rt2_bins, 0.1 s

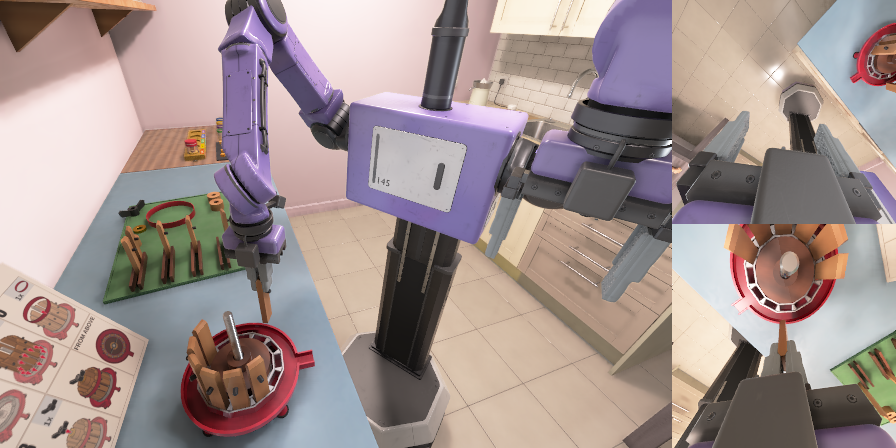R 450 -137 1050, 0 -1 -100, 47 -88 1, 10. L 389 260 1267, 0 0 -100, 0 -100 0, 94. Base. Camera 710 216 1468, -68 -48 -56, -59 81 2

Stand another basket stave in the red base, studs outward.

0 140 142 128 128 127 122 254 128 128 128 128 128 128 0 128 128 128
